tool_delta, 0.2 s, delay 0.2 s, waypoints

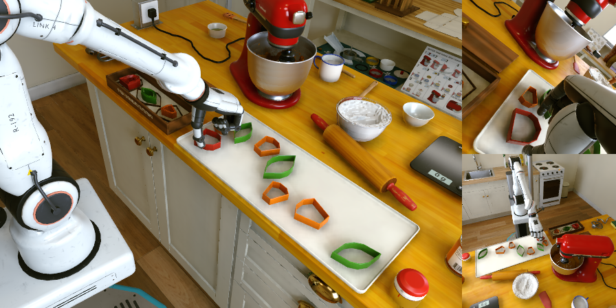R -9 696 853, 1 100 -1, 72 0 69, 43, tips 22 22 176, 22 110 178, 8 62 106, -14 57 94, -31 55 84. Base. Camera 1649, 4 67 74, 100 -6 0

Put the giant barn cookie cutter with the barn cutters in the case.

R500500511501501500501t500500500i500500500m501500499r500500500l500500500 B500500500
